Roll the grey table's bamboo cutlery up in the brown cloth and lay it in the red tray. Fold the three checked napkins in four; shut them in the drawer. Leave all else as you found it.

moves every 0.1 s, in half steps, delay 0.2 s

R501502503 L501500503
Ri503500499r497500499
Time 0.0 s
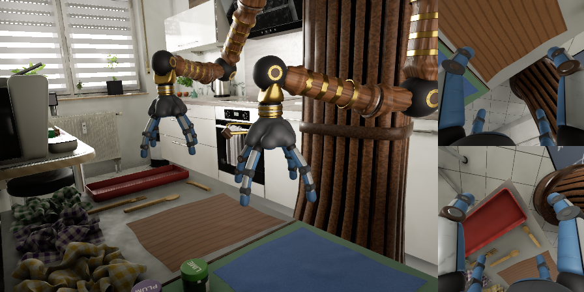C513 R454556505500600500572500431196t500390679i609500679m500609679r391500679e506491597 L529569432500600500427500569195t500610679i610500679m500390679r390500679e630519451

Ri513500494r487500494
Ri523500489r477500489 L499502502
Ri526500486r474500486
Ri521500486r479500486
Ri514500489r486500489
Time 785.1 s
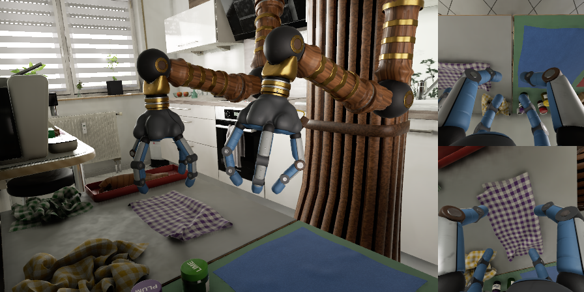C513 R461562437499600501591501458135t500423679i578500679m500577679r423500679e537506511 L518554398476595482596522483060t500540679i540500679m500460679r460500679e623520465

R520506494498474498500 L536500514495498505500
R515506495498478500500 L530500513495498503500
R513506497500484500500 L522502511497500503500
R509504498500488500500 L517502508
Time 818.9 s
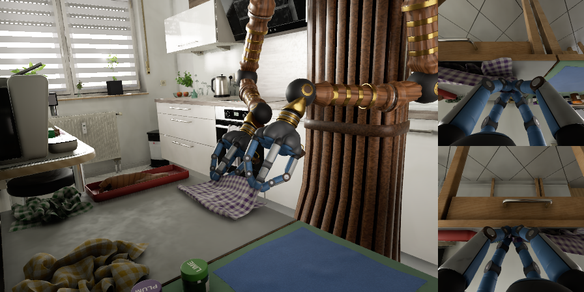C513 R493580489440567455504447415008t500489681i512502681m499516681r490502681e533502621 L521569436452580464587542476005t500513677i510502675m499488676r488498676e658514484

L495516513508500490500
L495518513509500488500
L498518512509500488500
L498518510506500489500
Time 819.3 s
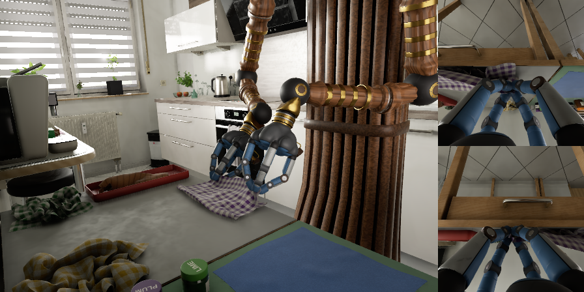C513 R493580489440567456504447415008t500489681i512502681m499516681r490502681e533502621 L520573438458585469591536479005t500513677i509502675m498488676r488499676e652516482

L498518508506500493500
L498518508506500493500
L499516506503500495500
L499512504503500497500
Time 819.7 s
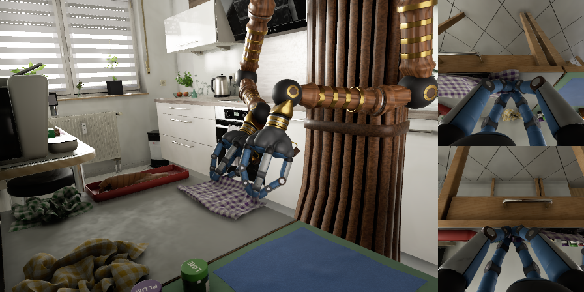C513 R493580489440567456504447415008t500489681i512502681m499516681r490502681e533502621 L520576440464589473593531480005t500513677i509502675m498488676r488498676e648517480

L501510504503500497500
L501506504
hold
hold
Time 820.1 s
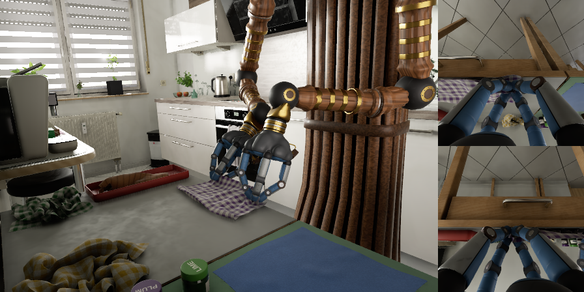C513 R493580489440567456504447415008t500489681i512502681m499516681r490502681e533502621 L520579441467591476594529481005t500513677i509502675m498488676r488498676e646518479

hold
L500502502
hold
L500504502
L500504502
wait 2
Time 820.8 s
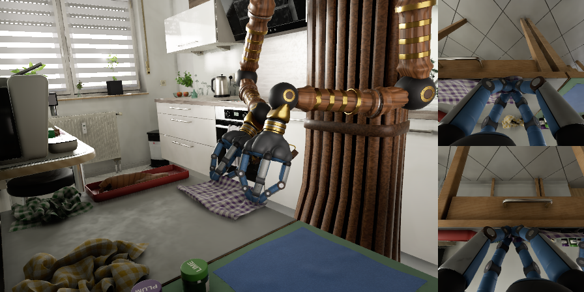C513 R493580489440567456504447415008t500489681i512502681m499516681r490502681e533502621 L520580441468591476594528481005t500514677i509502675m498488676r488498676e646518479

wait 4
L502502500
L503504495
L506504491
L506504491
L506504491
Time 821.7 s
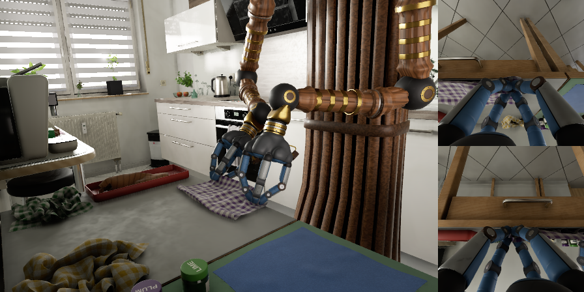C513 R493580489440567456504447415008t500489681i512502681m499516681r490502681e533502621 L520580440467591476594529481005t500513677i509502675m499488676r488498676e646518479

L506504491
L506504491t500494497i491498495m501510494r511502494
L508506491t500493496i489498494m501512493r513502493
L508506491m501513492r514502492
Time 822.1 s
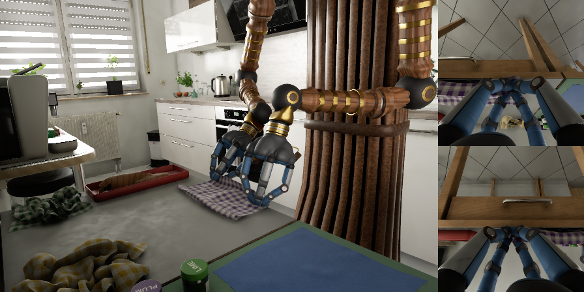C513 R493580489440567456504447415008t500489681i512502681m499516681r490502681e533502621 L521581437467591476594529481005t500513676i509502675m499488676r488498676e646518480

L508504491t500493496i488499493
L508504493
hold
hold
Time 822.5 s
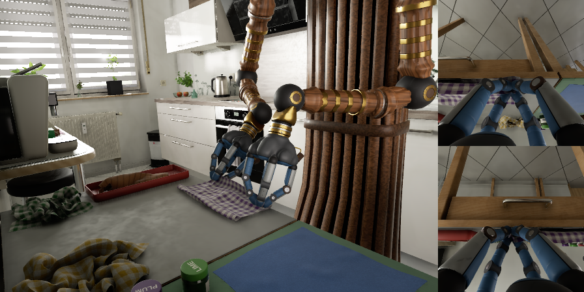C513 R493580489440567455504447415008t500489681i512502681m499516681r490502681e533502621 L522581435467591476594529481005t500513676i509501676m499488676r488498676e647518480

hold
Rt500515491i479498487m501478487r520498487 L504502501t500494496i490499494m501512493r512502493
Rt500510494i487498492m501485492r512498492 L504500501t500499499i498499498m501504497r504502497
R501500504t500498498i500498497m501497497r498498497 L503500503t500506501i509499502m501494501r494502501
Rt500501498i499498498m501496498r499498498 L503498503t500506502i510499503m501493502r492502503
Rt500496498i505499498m501501498r493497498 L503496505t500511502i514498503m501488502r487501503
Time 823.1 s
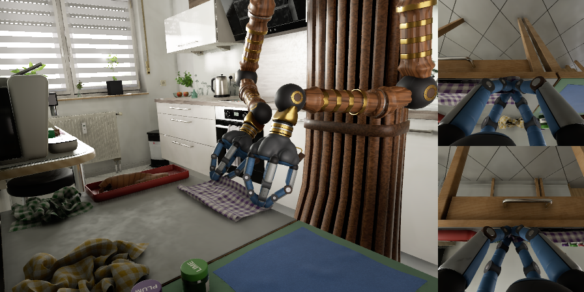C513 R493580489440567456504447415008t500488681i512502681m499516681r490502681e533502621 L523581435467591476594529481007t500514677i510501676m499488677r488498676e648517480

Rt500499498i503499499m501499498r495498499 L501496504t500508503i507499502m500493502r492500502
R502500502t500493498i508499499m501505498r490498499 L501498504t500511502i507500501m500493501r493500501
Rt500496500i504500501m501503500r495500501 L503498505i503500500m500497500
R501502504t500493501i508500501m500508501r493500501 L503498505t500510501i505500500m500495500r495500500
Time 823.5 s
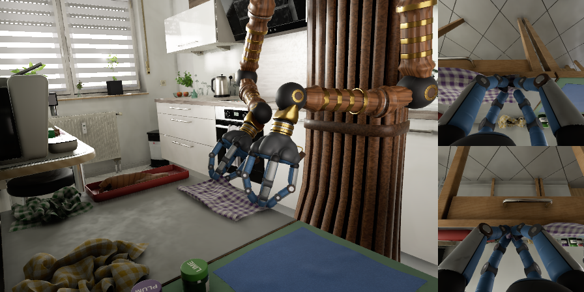C513 R493580489440567456504447415011t500484678i515500678m500515679r485500678e533502621 L523580435467591476594529481026t500523678i523500679m500477679r478500679e648517480

R503502505t500496501i505500501 L501496504t500503500m500497500r497500500
Rt500492500i509500500m500510500r492500500 L503496505t500501499i505500500m500495500r495500499
Rt500498500i503500500m500503500r498500500 L503496503i504500500m500496500r496500500
R502500502t500494500i507500500m500507500r494500500 L503496503t500501500i505500500m500495500r495500500
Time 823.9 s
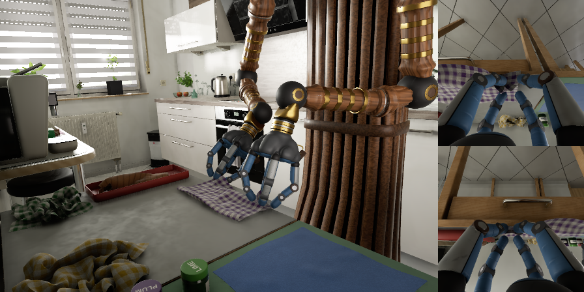C513 R494580489440567456504447415025t500477679i522500679m500522679r478500678e533502622 L524579435467591476594528481040t500533680i527500679m500473679r473500679e648517481

Rt500497500i503500500m500503500r497500500 L503498505t500502500
Rt500492500i508500500m500508500r491500500 L501498504t500504500i505500500m500495500r496500500
R501502504t500493500i507500500m500507500 L501496504t500503500r497500500
hold
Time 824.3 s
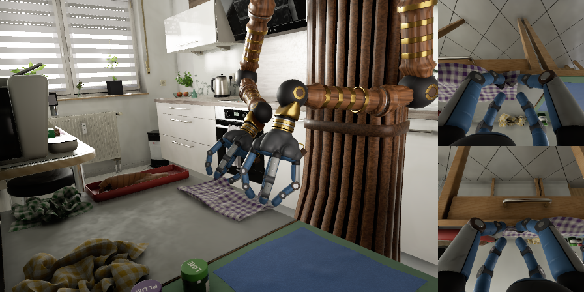C513 R494579489440567456504447415038t500471679i529500679m500528679r472500678e533502622 L525578436467591476594529481045t500533679i532500679m500468679r468500679e649517481

Lm500499500
hold
hold
R505502507500500498500t500494500i506500500m500506500r494500500 L507500508t500504500i504500500m500496500r495500500
R512500511t500489500i512500500m500512500r488500500e491502494 L512500513498500502500
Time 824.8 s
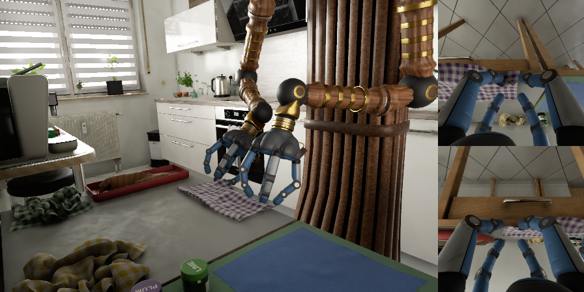C513 R494579489440567456504447415051t500464679i535500679m500535679r465500678e533501622 L525577436467591476594528481052t500536679i536500679m500464679r465500679e649517481

R517500516501500496500t500484500i516500500m500516500r484500500 L517500518
R521500519503500497500t500483500i518500500m500518500r482500500 L522498521497500503500
R517498514503500495500t500483500i518500500m500518500r482500500 L524496520
R515494507506500491500t500488500i514500500m500514500r486500500 L523492517497500503500
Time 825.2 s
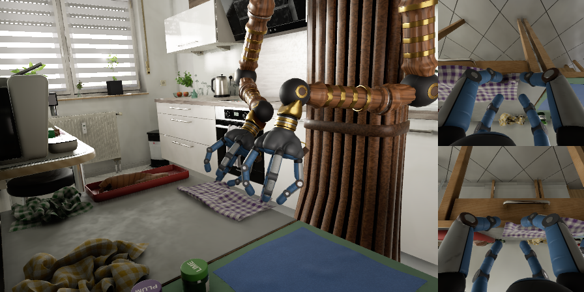C513 R496579491442568456503448415073t500453679i546500679m500546679r455500678e532500623 L527577438467591475594529481059t500539679i539500679m500461679r460500679e652516482

R508484502509500488500m500508500 L520486510497500503500
R503474497512502484500 L520480504497500503500
R504464493514500483500 L519472498
R504460491512500484500e485518464 L517468495498500502500
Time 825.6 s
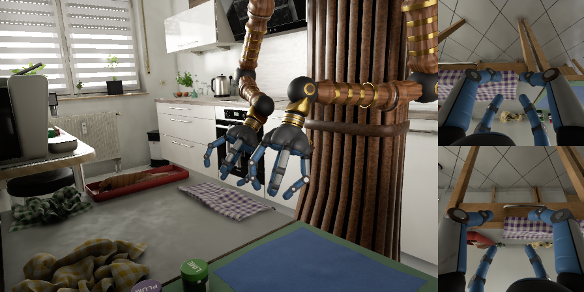C513 R499577493446574459500452412108t500436679i564500679m500563679r437500678e532500624 L532575441464590473593531481059t500540679i540500679m500460679r460500679e659514485

R502464490512500484500 L516472493
R502472490512500484500 L516476491
R503478486511500488500 L513478488
R502480482508500490500 L511478486
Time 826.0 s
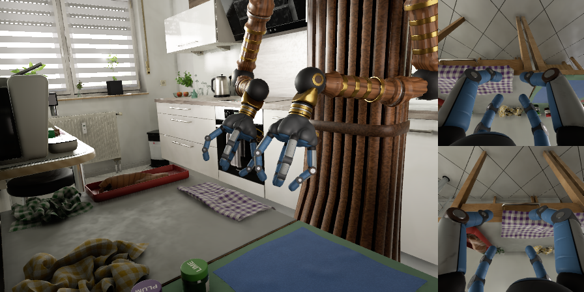C513 R500569491456584467494461408109t500436679i565500679m500564679r436500678e529502620 L536568440463589472592532480059t500540679i540500679m500460679r460500679e663512487

R501482478509500488500 L510480482502500498500
R500482473509502488500 L508482479
R498484471508502490500 L505482477500500498500
R496486469508500490500 L504482472500500498500
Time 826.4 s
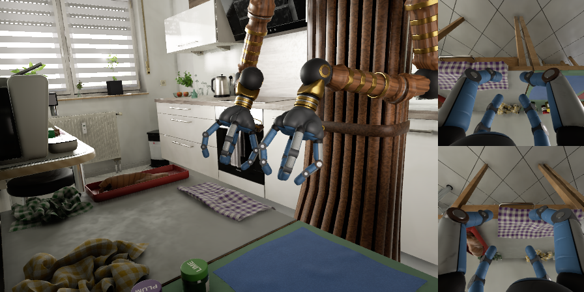C513 R501564487465590473491469405109t500436679i565500679m500564679r435500678e530507611 L538563436463589473593532480059t500540679i540500679m500460679r460500679e664512487

R495488464508500490500 L502484472500500498500
R496490460508500490500 L502486470500498498500
R500494463508500490500 L502488470500498498500
R498496469506500491500 L500490473500500498500
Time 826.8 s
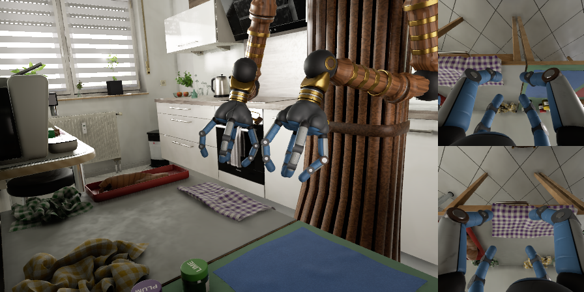C513 R500561479473594480488476404109t500436679i565500679m500564679r435500678e533513597 L539559429464590474593531480059t500540679i540500679m500460679r460500679e661513486

R499498475503500495500 L498494479500500498500
R499500484503502497500 L499496487
R499502494 L499498494
L502500500500500500500
